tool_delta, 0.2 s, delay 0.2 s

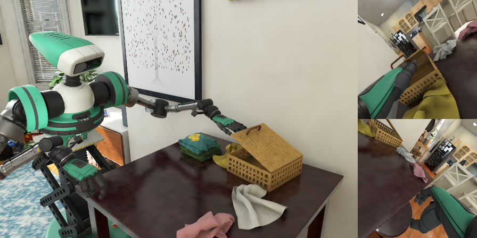R -299 531 813, 16 98 -7, 92 -18 -35, 43, tips 15 18 125, 24 76 125, 6 76 126, -10 41 66, -22 39 60. L 217 515 1184, 23 93 -27, -61 35 71, 30, tips 55 -104 74, 27 -144 96, 4 -154 102, -18 -145 97, -40 -122 85. Camera 1352, -1 32 95, 100 3 0

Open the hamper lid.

R500500500500500500501t500500500i500500500m500500500r500499500l500500500 L512450483510497495499t500500500i500500500m500500500r500500500
